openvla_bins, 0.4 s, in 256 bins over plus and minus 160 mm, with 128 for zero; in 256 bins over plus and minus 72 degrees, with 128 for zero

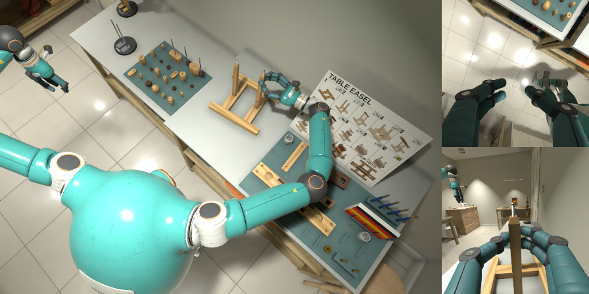R 167 -254 1015, -81 -54 23, 59 -76 28, 12, tips 0 -15 145, 12 13 146, -12 13 147. L -581 -214 951, 2 36 93, 95 30 -13, 30, tips 0 25 146, 12 -23 147, -12 -23 147. Base. Camera 1102, -2 -36 -93

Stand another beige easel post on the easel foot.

128 129 131 128 128 128 1 128 128 128 128 128 128 128 128 128 128 128 128 128 128 128 61 128 128 128 128 128 128 128 128 128 128 128 128
